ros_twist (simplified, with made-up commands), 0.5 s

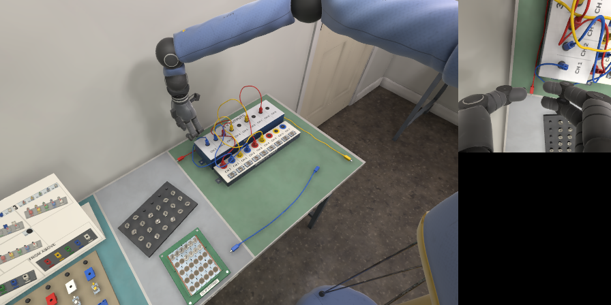R 835 -549 142, 3 -1 -100, -82 57 -3, 25, tips 0 -25 158, 15 23 160, -15 23 160. Base. Camera 494 119 921, 15 -60 -79, -98 -20 -4

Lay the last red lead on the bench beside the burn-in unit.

twist: {linear: {x: 0.059, y: 0.046, z: -0.194}, angular: {x: 0.04, y: 0.06, z: -0.18}}
gripper: {position: 0.025}
thumb: {thumb_x: 0.000, thumb_y: 0.000, thumb_z: 0.000}
index: {index_x: 0.000, index_y: 0.000, index_z: 0.000}
middle: {middle_x: 0.000, middle_y: 0.000, middle_z: 0.000}
cmd_vel: {linear: {x: 0.000, y: 0.000}, angular: {z: 0.000}}
